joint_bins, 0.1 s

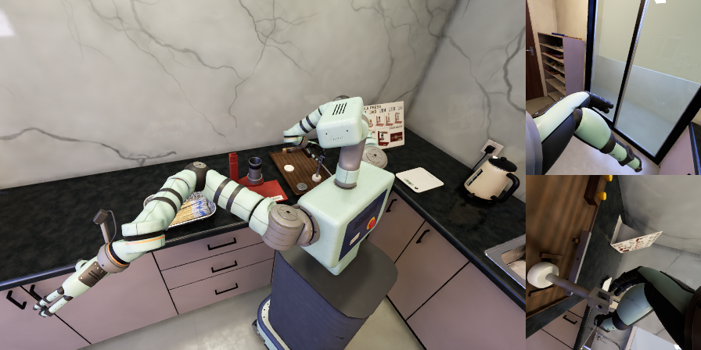R joints 112 56 -136 95 -122 131 -125, 370 -390 159, -81 -11 -57, 14 -99 0, 46, tips 13 10 104, 18 69 106, 3 69 106. L joints 98 33 87 119 -28 -82 29, 243 708 396, 67 47 -57, 58 -82 0, 81, tips 13 10 103, 18 -89 104, 3 -90 105. Torso joints 262. Base. Camera -205 583 918, 55 -53 -64, -67 -74 5

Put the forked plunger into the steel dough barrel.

125 128 129 128 128 126 131 82 128 131 128 128 124 128 128 125 128 128 128 128 128 128 128 128 255 128 128 128 128 128 128 128 128 128 128 128 128 128
